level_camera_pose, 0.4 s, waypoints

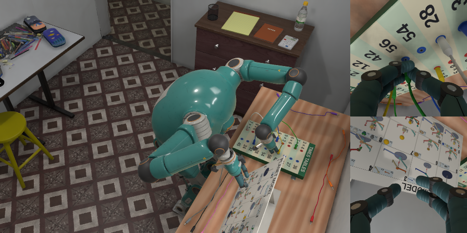R 267 1113 740, 50 87 -3, -1 5 100, 22, tips 0 -20 145, 12 19 146, -12 19 146. L 494 1367 1105, 40 86 32, -38 -16 91, 0, tips 0 6 144, 12 0 144, -12 -11 148. Base. Camera 2193, 0 72 69, 100 0 0
R567778435550587497499505600022t500500500i500500500m500500500 L623842526540586532462484591000t500500500i500500500m500500500 B500500500

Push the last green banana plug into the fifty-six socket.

R567778435550587497499505600021t500501500m500501500 Lt500492496i500504498m500511496
